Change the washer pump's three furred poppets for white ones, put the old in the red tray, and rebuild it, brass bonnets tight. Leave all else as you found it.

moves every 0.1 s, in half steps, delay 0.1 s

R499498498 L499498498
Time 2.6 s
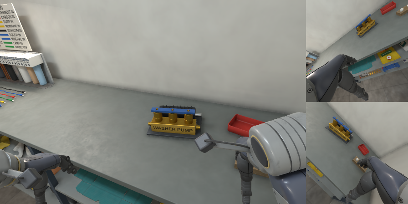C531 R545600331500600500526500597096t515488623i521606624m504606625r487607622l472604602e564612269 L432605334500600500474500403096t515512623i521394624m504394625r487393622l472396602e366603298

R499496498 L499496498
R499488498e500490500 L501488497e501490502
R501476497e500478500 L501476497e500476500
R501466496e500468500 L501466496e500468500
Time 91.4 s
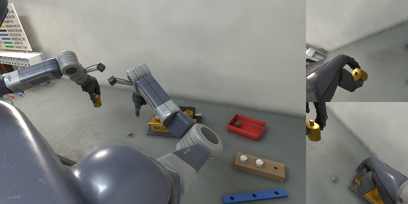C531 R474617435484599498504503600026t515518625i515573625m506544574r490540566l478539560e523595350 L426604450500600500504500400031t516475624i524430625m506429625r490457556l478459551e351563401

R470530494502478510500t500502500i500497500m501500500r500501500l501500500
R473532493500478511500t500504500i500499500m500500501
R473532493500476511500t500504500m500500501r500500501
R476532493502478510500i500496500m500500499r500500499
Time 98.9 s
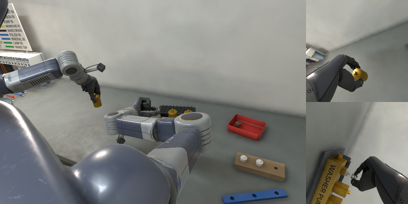C531 R494620438590529533465500594006t517531625i516559626m507544567r490542560l479540554e521586354 L426604450500600500504500400031t516475624i524430625m506429625r490457556l478459551e351563402

R499508499
hold
hold
hold
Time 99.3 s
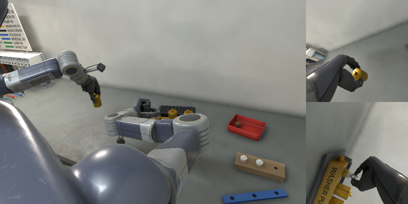C531 R494622438590529533465500594006t517531625i516559626m507544567r490542560l479540554e520587354 L426604450500600500504500400031t516475624i524430625m506429625r490457556l478459551e351563402

R503502497
R503506497
R503510497
R500508497
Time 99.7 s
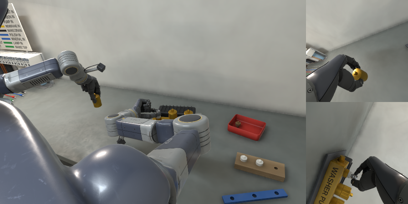C531 R494623438590529533465500594006t517531625i516559626m507544567r490542560l479540554e520587354 L426604450500600500504500400031t516475624i524430625m506429625r490457556l478459551e351563402

R500504497
Rt501508498i501493498
Rt501509498i501492498r500500499l500500499
Rt501510497i501491497m500500499r500501498l500501499
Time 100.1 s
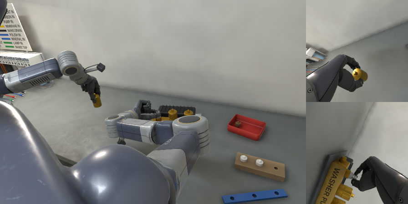C531 R494624438590529533465500594006t516531625i516559626m507544567r490542560l479540554e519588354 L426604450500600500504500400031t516475624i524430625m506429625r490457556l478459551e351563402

Rt501508498i501493498
Rt501502499i501498499r500500501l501500500
Rt500499500i500501500m500500501l500499501
Rt501498500i500502500
Rt501497500i500503500
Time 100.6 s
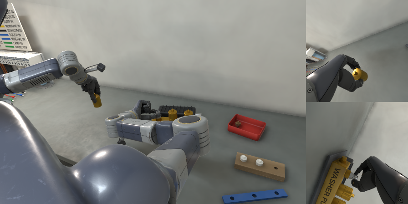C531 R494624439590529533465500594007t515530625i516560626m507544566r490542559l478540554e519588354 L426604450500600500504500400031t516475624i524430625m506429625r490457556l478459551e351563402

Rt500496500i499504500
R500494497t499494500i499509500m500499503r500500502l500500502
R500478497t499497500m500499505l500500503
R500462497m500500505r500500502
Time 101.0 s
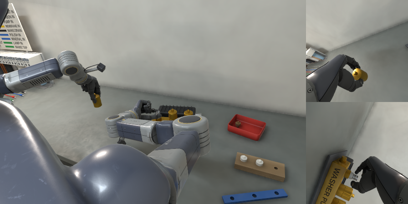C531 R494624439590530533465501594016t515524625i515567626m507544569r490542561l478540555e520588354 L426604450500600500504500400031t516475624i524430625m506429625r490457556l478459551e351563402

R503450494m500499503r500500502e507472504
R508446489m499500502r500500502l501500502
R522456471m499500502r500500502
R537472450r500500502 L506498494
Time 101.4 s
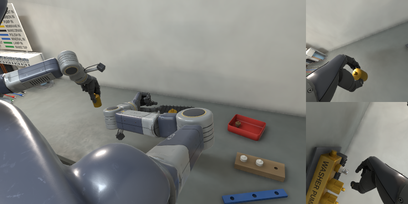C531 R495613437590529533465500594017t515524625i515570626m506543573r490542563l478540558e522582354 L426604450500600500504500400031t516475624i524430625m506429625r490457556l478459551e351562402

R550484437500502511500l500499501 L528496491501496501500
R555492434498502523500r500499501e571500449 L556496488501494501500
R555498434496504527500e568504443 L583496483500492500500
R555500434496504530500r500499501e567510434 L599498481500492500500
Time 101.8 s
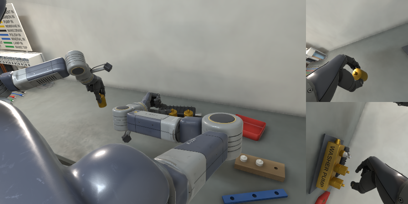C531 R506611424586540532466497594018t515524625i515570626m506543574r490541565l478539559e536582345 L434604449500600500507500400031t516475624i524430625m506429625r490457556l478459551e357562406

R555502434495504528500e562514427 L603498479500492500500
R554504435496504527500e556516421 L601496478500492500500
R552508434496506527500e551516415 L601496478500494500500
R554508432496506527500e546514409 L603498479500494500500
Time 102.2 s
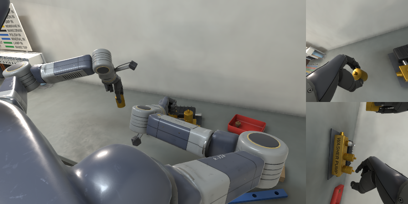C531 R517613409576558529469493595018t515524625i515570626m506543574r490540566l478539559e550585329 L457604445500600500513500401031t516475624i524430625m506429625r490457556l478459551e379559417

R554510435495506528500 L603498480501492499500
R554510435495506528500 L604496478501492499500
R554508435495506526500 L601496478500494500500e614492493
R554508435495506526500 L594500480501494501500
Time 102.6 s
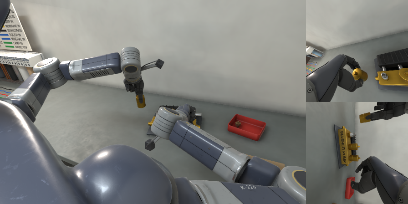C531 R529616395563574523476490596018t515524625i515570626m506543574r490540566l478539559e559588306 L481604440500600500519499402031t516475624i524430625m506429625r490457556l478459551e404559420

R554508435493506527500 L573510484501494499500
R554510435493506527500e499500391 L545522488501494499500
R552510437493508527500e492494398 L518518495501496499500
R550510437493508527500e485494406 L501508499
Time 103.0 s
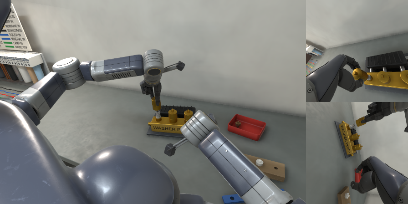C531 R541619380547587517482490598018t515524625i515570626m506543574r490540566l478539559e560590282 L495608437500600500523500403031t516475624i524430625m506429625r490457556l478459551e422560417

R551510438493506527500
R552510437492506526500
R554510435492508526500
R555510437492508526500
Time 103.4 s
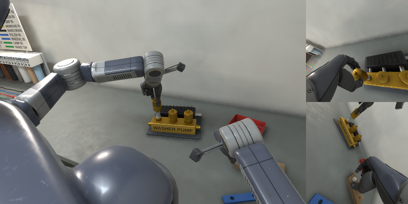C531 R552621366529595511489492599018t515524625i515570626m506543574r490540566l478539559e555589261 L495608437500600500524500403031t516475624i524430625m506429625r490457556l478459551e423561416

R551510438491508527500
R548510441491508527500e482494466 L497498500
R540508452489508526500e493492482
R528506465491506524500e500494497
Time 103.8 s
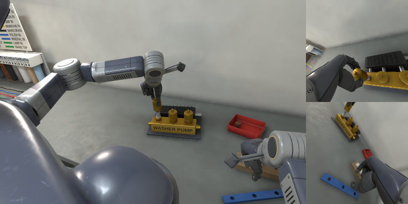C531 R563624352509600504497497600018t515524625i515570626m506543574r490540566l478539559e550589250 L496608437500600500524500403031t516475624i524430625m506429625r490457556l478459551e423561416

R515502481495504514500
R504500493
hold
Lm500508497
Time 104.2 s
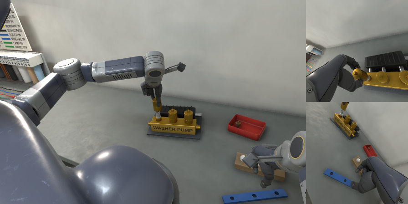C531 R566625348500600500499500600018t515524625i515570626m506543574r490540566l478539559e549588249 L496608438500600500524500403031t516475624i524430625m506429625r490457556l478459551e423561416

hold
R499498499
hold
Lt501483496
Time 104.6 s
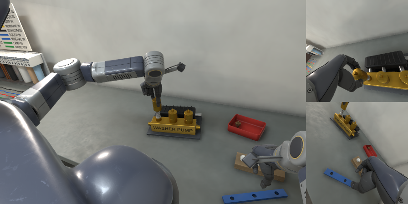C531 R566625348500600500499500600018t515524625i515570626m506543574r490540566l478539559e549588249 L495608437500600500524500403031t516475624i524430625m506430625r490457556l478459551e423561416

R494498500 L494498500i498508498
R493498502
L494498500
hold
hold
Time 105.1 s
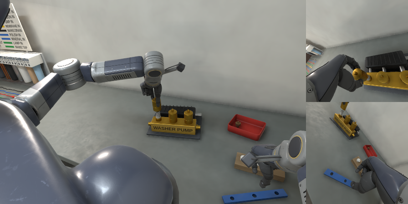C531 R566625349500600500500500600018t515524625i515570626m506543574r490540566l478539559e549588249 L495608438500600500524500403031t516475624i524430625m506430625r490457556l478459551e423561417

hold
Re497522509
Re492550520
Re489560526 Lt501484496
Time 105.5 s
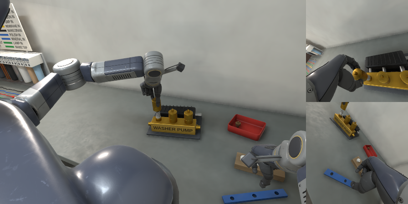C531 R566625348500600500500500600018t515524625i515570626m506543574r490540566l478539559e549590249 L495608438500600500524500403031t516475624i524430625m506430625r490457556l478459551e423561417

R497498500e488558530
Re487554531
Re491536524
hold
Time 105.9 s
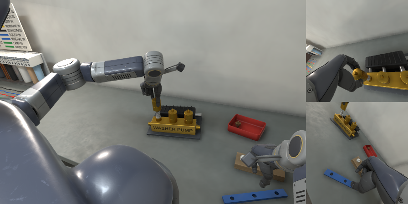C531 R566625349500600500500500600018t515524625i515570626m506543574r490540566l478539559e546603255 L495608438500600500524500403031t516475624i524430625m506430625r490457556l478459551e423561417

hold
hold
Rt500499500i500502500m500500501
Rt500491502i501511502m500501513
Rt500478501i503523501m499517536
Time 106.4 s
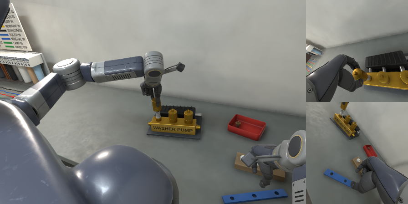C531 R566625349500600500500500600019t515523625i515572626m506543575r490540566l478539559e545605256 L495608438500600500524500403031t516475624i524430625m506430625r490457556l478459551e423561417

Rt500470499i505528499m499546547
Rt500474497i506522497m500557534
Ri506512497m502540512
Rm501522500
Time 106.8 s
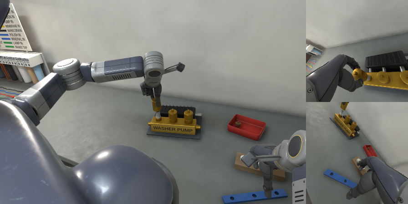C531 R566625349500600500500500600092t515491624i521603625m505593626r490540566l478539559e545605256 L495608438500600500524500403031t516475624i524430625m506430625r490457556l478459551e423561417

Rm501509499
hold
Rm500501500
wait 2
Rt500511502i500496500m500493500 L497516500
